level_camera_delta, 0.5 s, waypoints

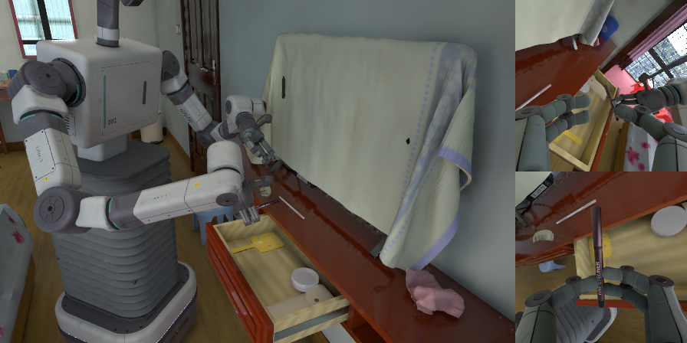R -10 474 807, 24 83 50, 28 44 -85, 3, tips 0 -11 129, 12 9 130, -12 9 130. L 28 370 938, 38 48 -79, -54 -58 -61, 32, tips 0 28 129, 12 -21 131, -12 -21 131. Camera 656, 1 40 92, 100 -2 0

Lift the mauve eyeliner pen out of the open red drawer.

R491482530533508487497t500508496i500492496m500492496 L498526431507501522492t500496500i500501500m500501500
